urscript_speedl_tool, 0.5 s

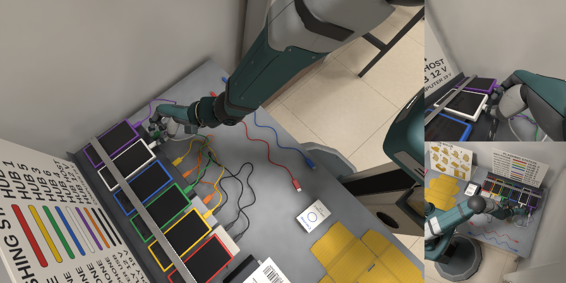R -184 569 202, -58 64 -50, -65 0 76, 8, tips 15 31 124, 16 63 125, 6 44 74. Base. Camera 719, -5 95 31, 100 5 0

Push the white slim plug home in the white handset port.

speedl(in_tool([-0.016, -0.003, 0.036, 0.02, 0.00, -0.01]), a=5)
rq_move(234)
set_thumb([0.000, 0.000, 0.000])
set_index([0.000, 0.000, 0.000])
set_middle([0.000, 0.000, 0.000])
set_base([0.000, 0.000, 0.000])
